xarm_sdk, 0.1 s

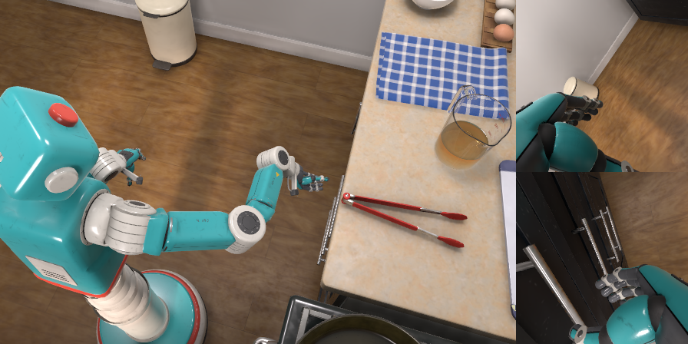R 361 -471 814, 28 -95 -17, 0 18 -98, 39, tips 10 6 82, 14 56 83, 3 55 83, -8 56 80, -19 57 72. L 254 -16 835, -4 0 -100, -100 0 4, 63, tips 10 8 81, 14 -69 82, 3 -70 83, -8 -70 80, -19 -69 68. Camera -179 -458 1843, 45 13 -88, 28 -96 0
right.set_servo_cartesian([360.9, -471.3, 814.4, -99.8, 3.0, -164.2])
right.set_gripper_position(529)
right.move_thumb(10.0, 6.2, 82.2)
right.move_index(13.9, 55.6, 82.9)
right.move_middle(2.6, 55.4, 82.7)
right.move_ring(-8.2, 55.9, 80.4)
right.move_little(-18.7, 57.1, 72.4)
left.set_servo_cartesian([254.3, -15.7, 834.9, 177.5, 0.1, -90.0])
left.set_gripper_position(850)
left.move_thumb(10.0, 7.6, 81.3)
left.move_index(13.9, -69.4, 82.1)
left.move_middle(2.7, -69.7, 82.7)
left.move_ring(-8.3, -70.3, 80.2)
left.move_little(-18.6, -68.6, 67.6)

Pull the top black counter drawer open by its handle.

right.set_servo_cartesian([360.9, -471.5, 807.9, -99.8, 3.0, -164.2])
right.set_gripper_position(531)
right.move_thumb(10.1, 5.9, 82.2)
right.move_index(13.9, 55.1, 83.0)
right.move_middle(2.6, 55.1, 82.9)
right.move_ring(-8.3, 56.3, 80.5)
left.set_servo_cartesian([254.3, -16.3, 827.8, 176.8, 0.0, -90.0])
